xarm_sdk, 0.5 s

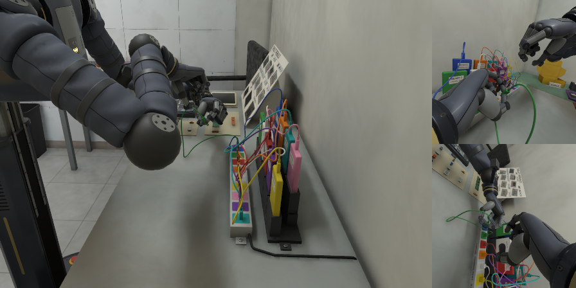R 415 34 961, 43 -7 -90, 49 86 16, 17, tips 17 24 107, 17 69 107, 6 43 74, -10 40 66, -22 39 60. L 441 86 877, -29 -83 -48, -71 52 -47, 0, tips 18 -37 106, 22 -55 107, 7 -45 62, -10 -43 56, -22 -42 51. Base. Camera 382 -842 1265, 9 90 -44, 100 -9 1
right.set_servo_cartesian([414.6, 34.4, 961.4, 169.7, 23.9, 146.1])
right.set_gripper_position(148)
right.move_thumb(16.5, 24.4, 106.7)
right.move_index(17.2, 69.0, 107.4)
right.move_middle(5.7, 43.1, 73.8)
right.move_ring(-10.0, 40.1, 66.4)
right.move_little(-21.6, 39.3, 59.9)
left.set_servo_cartesian([440.7, 85.7, 877.1, -135.5, -47.9, -162.2])
left.set_gripper_position(0)
left.move_thumb(17.9, -37.4, 105.9)
left.move_index(21.6, -54.5, 107.3)
left.move_middle(6.7, -45.1, 62.1)
left.move_ring(-10.1, -43.3, 55.9)
left.move_little(-22.0, -42.2, 51.0)
base.move(0.0, 0.0, 0.0)

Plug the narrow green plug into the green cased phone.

right.set_servo_cartesian([429.7, 78.8, 947.3, 167.5, 27.7, 144.1])
right.set_gripper_position(150)
right.move_thumb(16.6, 24.3, 106.8)
right.move_index(17.1, 69.1, 107.5)
right.move_middle(5.6, 43.1, 73.9)
right.move_ring(-10.1, 40.5, 66.2)
right.move_little(-21.3, 39.3, 60.1)
left.set_servo_cartesian([440.7, 84.7, 877.9, -135.6, -47.9, -162.2])
left.set_gripper_position(4)
left.move_thumb(19.0, -44.3, 102.0)
left.move_index(20.7, -47.4, 102.4)
left.move_middle(6.7, -45.1, 62.0)
left.move_ring(-10.4, -42.6, 56.0)
left.move_little(-21.5, -41.8, 51.1)
base.move(-0.1, 0.0, 0.0)
